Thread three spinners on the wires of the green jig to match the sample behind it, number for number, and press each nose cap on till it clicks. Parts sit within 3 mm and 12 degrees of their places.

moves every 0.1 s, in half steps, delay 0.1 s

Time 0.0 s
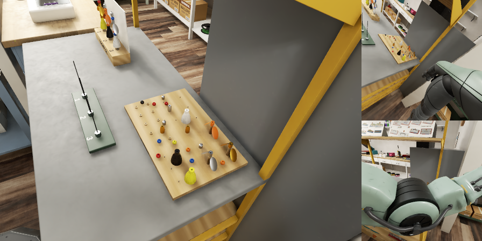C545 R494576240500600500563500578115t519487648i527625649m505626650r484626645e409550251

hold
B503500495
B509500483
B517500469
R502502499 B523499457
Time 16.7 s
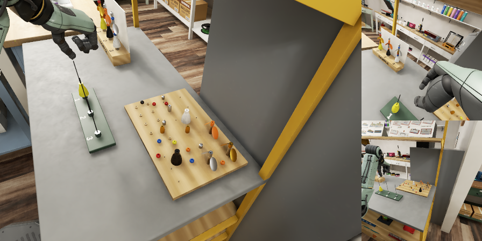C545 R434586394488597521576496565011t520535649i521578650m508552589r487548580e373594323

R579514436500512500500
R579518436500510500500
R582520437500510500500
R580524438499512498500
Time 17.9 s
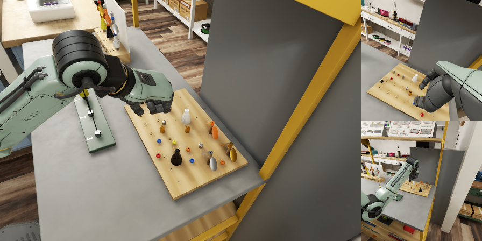C545 R487604352491597524589496545011t520535649i521578650m508552589r487548580e390589309

R572538445499512498500
R565542450499510498500
R550544461499508498500
R532542476499506498500
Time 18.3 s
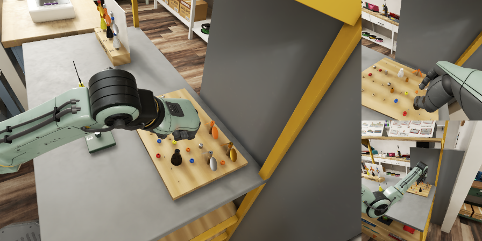C545 R499612343493597525592497540011t520535649i521578650m508552589r487548580e396586306

R515534488
R505526496
hold
R499504503
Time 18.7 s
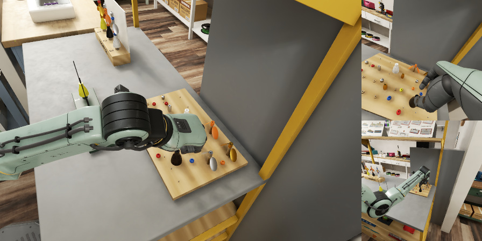C545 R501617341493597525592496538011t520535649i521578650m508552589r487548580e396586305

hold
hold
hold
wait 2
R500508500
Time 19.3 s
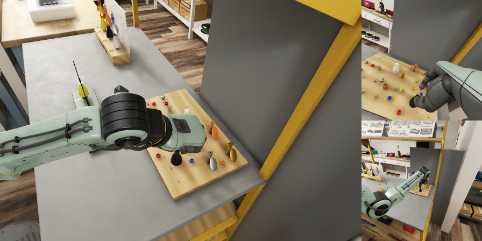C545 R501617342494597525592496538011t520535649i521578650m508552589r487548580e396586305

R500518500
R500526500
R500528500
R500526500
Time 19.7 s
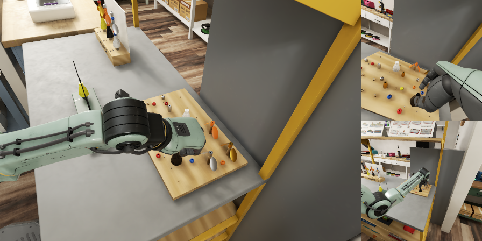C545 R501623342494597525592496539011t520535649i521578650m508552589r487548580e395587305

R500518500t500502500
R499510498t500505500i500496500
R499504498t500505500
R500502500t500505500i501496500
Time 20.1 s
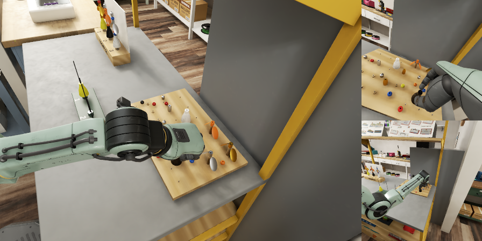C545 R501625341494597525592496538007t520538649i521576650m508552589r487548580e394587305

Rt500504500i501496500
Rt500504500i501496500
Rt500504500i500496500
Rt500502499i500498499
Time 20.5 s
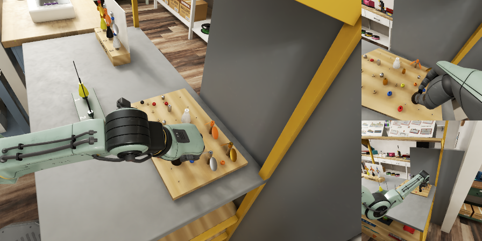C545 R501625342494597525592496538001t520542649i522572650m507552590r487548580e394587305

Rt501507498i501494498m501500498r500500498
R500498500t501511496i501489496m501500496r500500496
R500490500t501512496
R498478501t501512496i501488496m500500496r500500496
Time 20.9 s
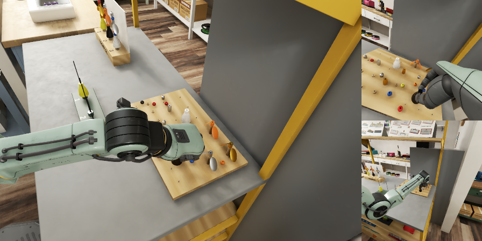C545 R501625342494597525592496538000t519543648i521571650m508552586r487548576e394587305

R496460501i502488496m500500496r500500497
R493444505m500500496r500500497
R476428515498498501500m500500496r500501497
R457422528498494501500
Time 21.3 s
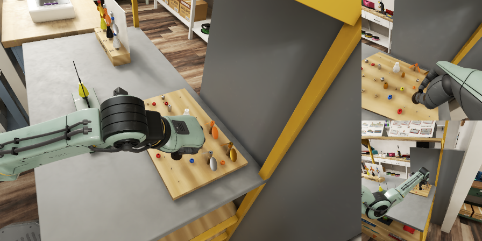C545 R499613343494597524592496539000t519544648i521571650m508553581r487549572e395587306

R441428538500492500500m500500496r500501497
R430438543501490502500
R425446545501490502500m500500497r500501497
R421450547501490502500t502511497m500501498
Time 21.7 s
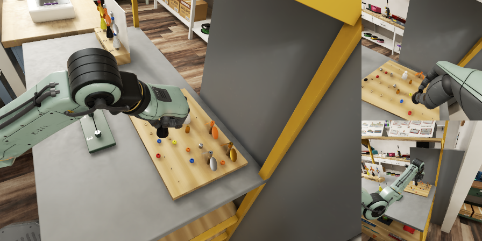C545 R484598352494597524590495544000t519544648i521571650m509553578r487550569e390589309

R420454549501490502500
R418456550501490502500m500501499r500501499
R416458551499488504500
R416460551499488504500
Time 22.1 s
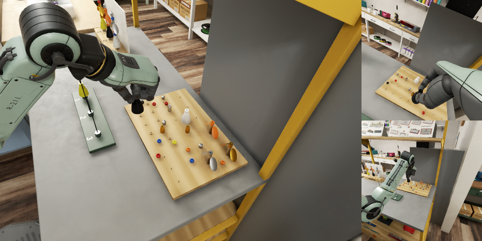C545 R466588362492597523586495551000t519543648i521570650m509554576r487551567e385591312

R417462552501488502500
R417464552501488502500
R415468553501488502500
R415472553501490502500
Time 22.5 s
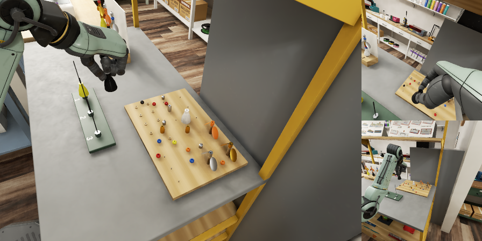C545 R450581372490597522582495556000t519543648i521571650m509554576r487551567e380593317

R416482551501490502500
R420496549501490502500
R437516537501492502500
R458530525501494502500
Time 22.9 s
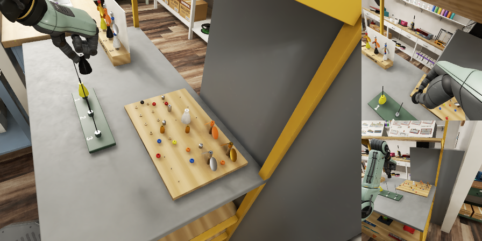C545 R431579383489597522578495562000t519543648i521570650m509554576r487551567e373594320

R479532512501496502500
R493524505
R500512500
R500504500
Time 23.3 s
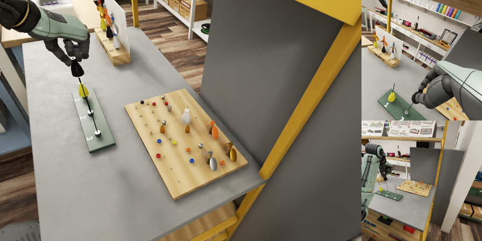C545 R428584385488597521577496564000t519543648i521570650m509554576r487551567e368596318

hold
hold
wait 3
R500504500501500502500
R499510498503500503500
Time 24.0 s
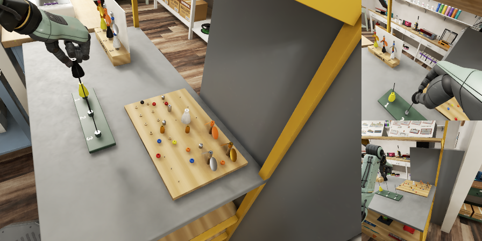C545 R428585385487597522577496564000t519543648i521570650m509554576r487551567e368596317

R501512497t503512496
R502512499
R500514500
R498518501
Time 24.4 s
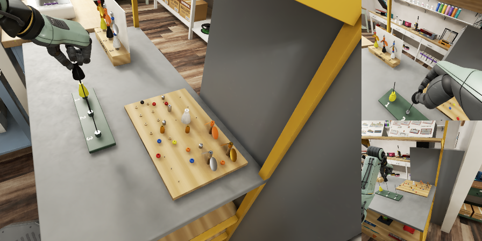C545 R428588385486596523577496564000t520544648i521571650m509554576r487551567e366597316

R500530500
R500542500
R500558500
R500572500
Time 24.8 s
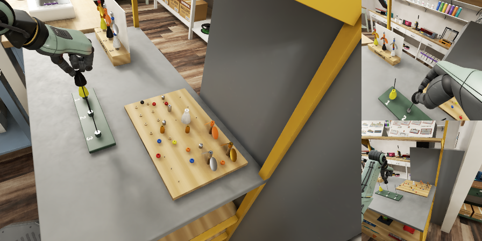C545 R428597385486596523577496564000t520544648i521571650m509554576r487551567e360598312

R499578498
R499576498
R500568500
R500558500t501509498i501492498
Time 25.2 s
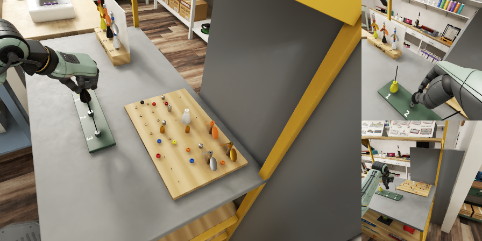C545 R428614385486596523577496564000t520544648i521571650m509554576r487551567e352600306

R500544500t500503499i500497499
R500530500t500499500i500501500
R500518500
Rt500499500
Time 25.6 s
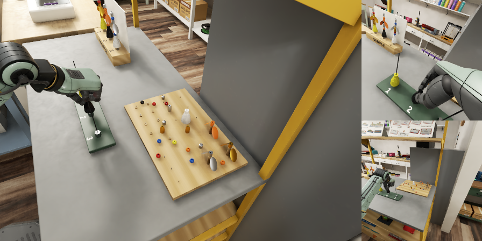C545 R428621385486596523577496564002t519542649i521572650m509554576r487551567e349600304

R500500500i500501500
Rt501497500i500503500
R500500500t500493500i499506500m500499503r500499503
Rt500494500m500497505r500497507
